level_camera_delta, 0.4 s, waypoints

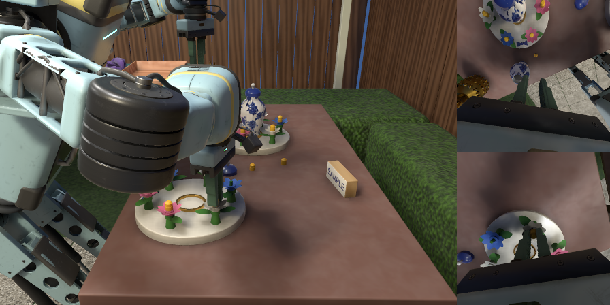R -30 382 648, 0 100 0, -35 0 -94, 13. L -98 206 1165, 0 100 0, -67 0 -74, 22. Base. Camera 461, 0 40 92, 100 1 0

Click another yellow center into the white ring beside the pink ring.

R500506500500500500493 L501500499500500500500 B500500500
